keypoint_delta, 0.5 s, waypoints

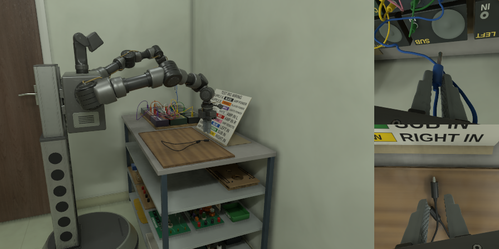R 111 424 1472, 1 100 0, 58 0 -82, 22. L -100 221 2124, 50 86 -4, 6 1 100, 13. Base. Camera 501, 0 26 97, 100 0 0

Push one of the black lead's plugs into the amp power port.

R500500499499500500500500500 L508590557473500550495500582 B500500500
